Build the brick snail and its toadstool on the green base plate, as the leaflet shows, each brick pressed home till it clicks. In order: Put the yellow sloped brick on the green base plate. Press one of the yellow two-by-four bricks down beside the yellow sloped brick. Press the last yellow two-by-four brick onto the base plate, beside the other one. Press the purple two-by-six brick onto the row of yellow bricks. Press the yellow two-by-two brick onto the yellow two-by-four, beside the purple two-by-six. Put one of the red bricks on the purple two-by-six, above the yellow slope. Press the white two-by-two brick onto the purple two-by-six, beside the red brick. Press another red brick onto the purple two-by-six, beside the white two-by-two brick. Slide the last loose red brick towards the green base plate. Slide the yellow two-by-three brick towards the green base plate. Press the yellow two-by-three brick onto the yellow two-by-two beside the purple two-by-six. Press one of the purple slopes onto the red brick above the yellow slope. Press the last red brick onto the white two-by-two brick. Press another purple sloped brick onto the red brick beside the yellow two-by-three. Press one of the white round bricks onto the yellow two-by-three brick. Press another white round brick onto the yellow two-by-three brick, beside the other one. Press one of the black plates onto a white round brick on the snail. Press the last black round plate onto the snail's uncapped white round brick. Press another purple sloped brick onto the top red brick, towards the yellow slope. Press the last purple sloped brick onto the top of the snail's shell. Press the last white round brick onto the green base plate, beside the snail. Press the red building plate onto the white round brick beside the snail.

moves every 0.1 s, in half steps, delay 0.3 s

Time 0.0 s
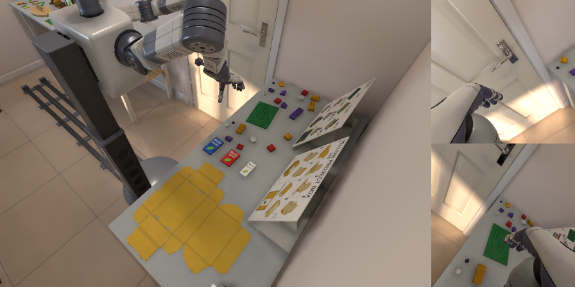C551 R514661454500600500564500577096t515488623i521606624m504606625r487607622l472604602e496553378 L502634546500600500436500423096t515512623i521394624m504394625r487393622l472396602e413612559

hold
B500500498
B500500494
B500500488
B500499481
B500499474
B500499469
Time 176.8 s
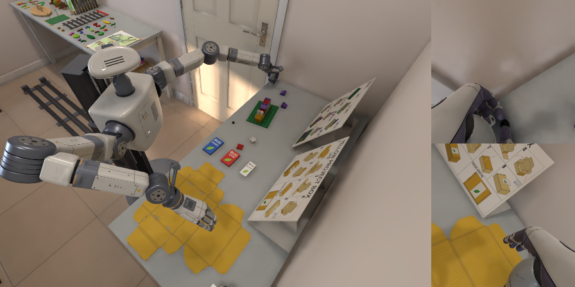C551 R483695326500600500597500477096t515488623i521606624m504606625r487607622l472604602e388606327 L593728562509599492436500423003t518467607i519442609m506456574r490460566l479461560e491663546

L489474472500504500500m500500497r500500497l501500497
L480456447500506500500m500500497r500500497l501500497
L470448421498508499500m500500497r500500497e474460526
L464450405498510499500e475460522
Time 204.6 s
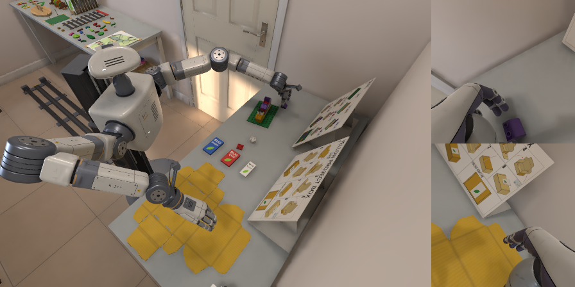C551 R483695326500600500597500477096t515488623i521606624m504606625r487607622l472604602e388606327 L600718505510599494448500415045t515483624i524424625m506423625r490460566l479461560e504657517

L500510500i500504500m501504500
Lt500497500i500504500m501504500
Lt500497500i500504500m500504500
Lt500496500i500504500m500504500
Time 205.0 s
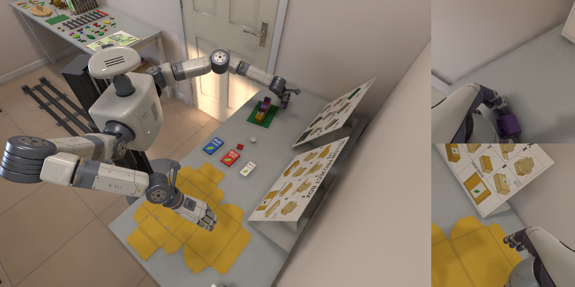C551 R484695326500600500597500477096t515488623i521606624m504606625r487607622l472604602e388606327 L600724505510599494448500415033t515478624i524430625m506429625r490460566l479461560e505659516

Lt500501500i500499500m500504500
L500496500t500495499i499503499m500502499
L500470500500502500500t502482495i499509497m499507497r500500498l500499498
L497440497500506500500t503469490i498515496m499512495r500500497l501500497e490462512
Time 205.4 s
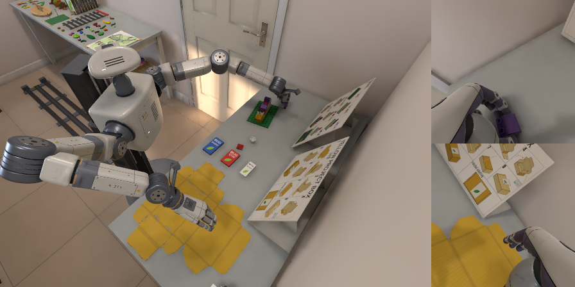C551 R484695326500600500597500477096t515488623i521606624m504606625r487607622l472604602e388606327 L600724505510599494448500415029t515477624i524433626m507432625r490460566l479461560e505659516

L484410491498522499500t503467488i498516495m499514494l501500497
L468402487500540500500i498517495m500515494r500500497l501500497
L457412482500556500500r500500497
L454436479500562500500r500500497l500500498
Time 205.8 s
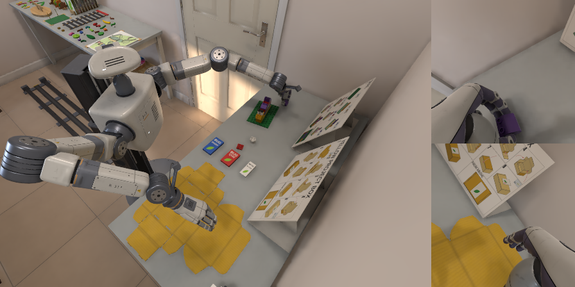C551 R484695326500600500597500477096t515488623i521606624m504606625r487607622l472604602e388607327 L599714504510599493443500418026t515474624i523433625m506433625r490460563l479461557e503653520

L453454476498566499500r500500497l500500498e453478578
L455466477498566501500e456488567
L453472476499566502500t504468488r500499497l500499498
L453478476500564500500
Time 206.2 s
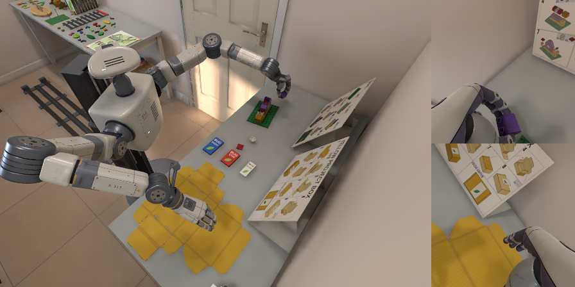C551 R484695326500600500597500477096t515488623i521606624m504606625r487607622l472604602e388607327 L590699500507599490415501448026t515474624i524434625m507433625r491460560l479461554e494645536

L453484476498564499500
L455490477498566501500r499499499l500499499
L455496477499564502500e479518531
L456500477500560500500e483514524
